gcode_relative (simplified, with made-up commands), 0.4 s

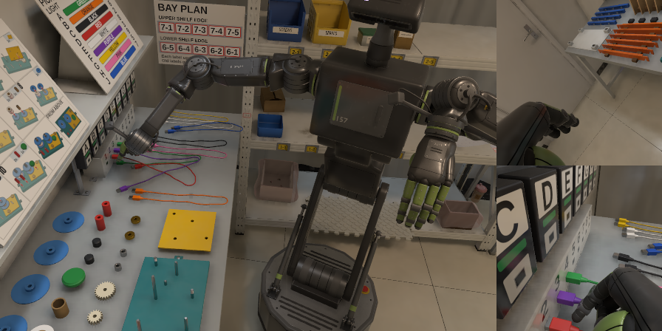R 299 -752 45, 16 -54 -83, -94 -35 4, 7, tips 15 32 124, 16 63 126, 7 45 64, -10 42 57, -22 41 51. L 461 177 372, 0 0 -100, -100 0 0, 96, tips 15 12 123, 21 -106 124, 4 -106 125, -13 -107 122, -28 -104 102. Base. Camera 1153 124 889, -73 -32 -60, -44 90 6

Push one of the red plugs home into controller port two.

T1 G91 G1 X1.3 Y0.3 Z-1.1 A0.0 B0.0 C0.0 S0.1
T1 M100 (thumb) -0.1 2.3 1.1
T1 M100 (index) 0.0 -6.3 0.0
T1 M100 (middle) 0.0 -1.6 10.3
T1 M100 (ring) 0.2 -1.6 8.8
T1 M100 (little) 1.1 -1.5 8.1
